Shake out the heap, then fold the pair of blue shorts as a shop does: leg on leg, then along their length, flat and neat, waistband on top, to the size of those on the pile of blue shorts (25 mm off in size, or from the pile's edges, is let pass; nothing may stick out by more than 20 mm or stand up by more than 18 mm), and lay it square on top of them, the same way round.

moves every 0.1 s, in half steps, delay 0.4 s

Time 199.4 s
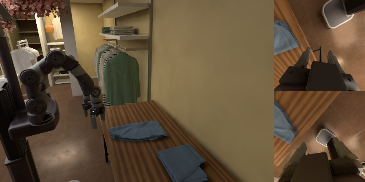C521 R431646479500600499468499405094e392536467 L393677557500600500402500521060e369555552

B496507490
hold
hold
hold
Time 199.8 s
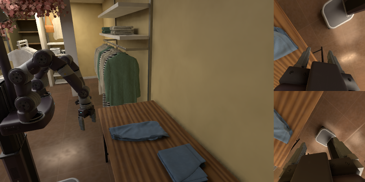C521 R417646475500600499458499409094e375536468 L388677557500600500405500532060e363555554

hold
hold
hold
hold
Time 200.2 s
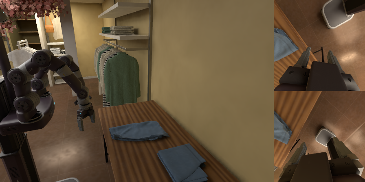C521 R417647474499600499457499410094e373536468 L389677556500600500406500533060e363555555

hold
R507508517502486495500 L513498502502496495500
R516518535502474487500 L524498508501492488503
R520522544503468485500 L531500511500490487500
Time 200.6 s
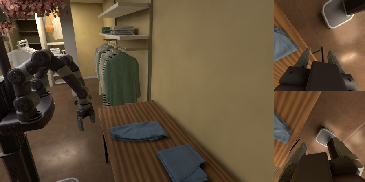C521 R416647474500600499457499410094e373536468 L388677556500600500406500533060e363555555

R520522544502468486500 L531500511502492486500
R520522544502468486500 L532500510502492486500
R522522543502468483500 L531500508501492484503
R522520543502468483500 L531500508499490485500
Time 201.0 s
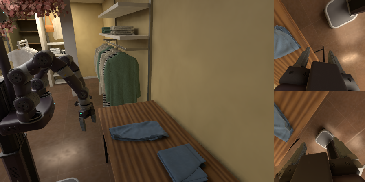C521 R419649479505600501468502405094e374537469 L392677557505600500405505530063e363555555

R521520541501468484500 L531500508499490485500
R524520542501468484500 L534500509501492484500
R525520543501468484500 L534500509501492484503
R524522542501470484500 L536500508499490485500
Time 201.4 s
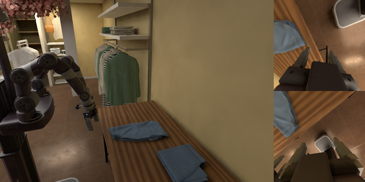C521 R424654488515599504491505401094e376540473 L399677559515599501404514524066e363557556

R524520542500470482500e509514509 L536500508499490485500e516508505
R524520542501470481500e512526519 L536500508500492482500
R526520541501470479500e512530519 L534502509500492482504e507508501
R526522541499470480500e519530519 L536502508500492482500e511516503
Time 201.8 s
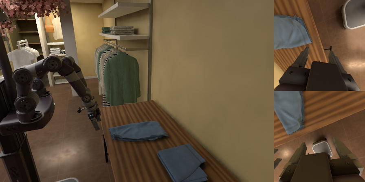C521 R430660497525596509518505402094e381546478 L408678561527596503405526516069e365559557

R526520541498470479500e523526522 L538500507500492482500e513516504
R527518543498470479500e521528523 L538502507497492481500e511518503
R527518543498470479500 L539502507497492481503
R532518544496470479500 L542502507498492483500
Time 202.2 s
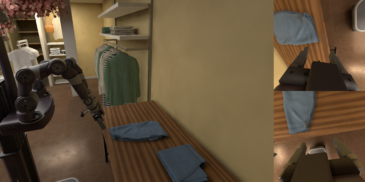C521 R436665506535592516540500408094e383551482 L416679563538592504408538510073e367561558

R532518544495472478500 L545500508498492483500
R535518545495472478500 L545502508498492483500
R535516545494474480500 L546504510499492485504
R535516545493474481500 L548504509499492485500
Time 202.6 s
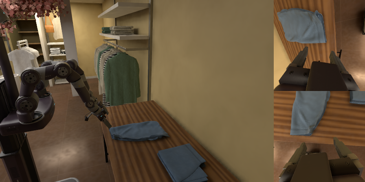C521 R441669514543587522556493418094e386556486 L424679564548587505412548505076e369564558

R536518542492474480500 L548504509498492488500
R535518541490474480500 L545506508498492488500
R534518539488476481500 L542508507499492489504
R533518537487476480500 L540508508499492489500
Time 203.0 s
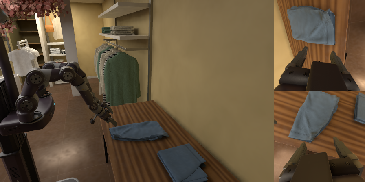C521 R449673523551582527569480431094e390564490 L434680566557582507418557499080e372570559

R531518534485476481500 L540506508499492489500
R529520530484476481500 L535508507499492489500
R525520527483478480500 L531510507500492491503
R522522520483478480500 L526512507500492491500
